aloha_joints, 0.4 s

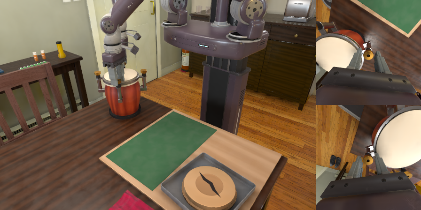R joints 19 14 39 115 0 11 30, 326 -281 213, 1 0 -100, 75 66 0, 38. L joints -38 49 22 62 0 48 -29, 458 -121 214, -1 0 -100, 92 40 -1, 38. Torso joints 810. Base. Camera 895 634 597, -56 -65 -51, -75 67 -3
[-0.658, 0.857, 0.379, 1.081, 0.007, 0.830, -0.508, 0.41, 0.329, 0.246, 0.676, 2.010, -0.007, 0.197, 0.524, 0.40, 0.810, 0.000, 0.000, 0.000]

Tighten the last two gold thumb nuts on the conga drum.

[-0.657, 0.860, 0.376, 1.080, 0.008, 0.835, 0.479, 0.41, 0.326, 0.248, 0.671, 2.016, -0.024, 0.197, -0.441, 0.40, 0.810, 0.000, 0.000, 0.000]
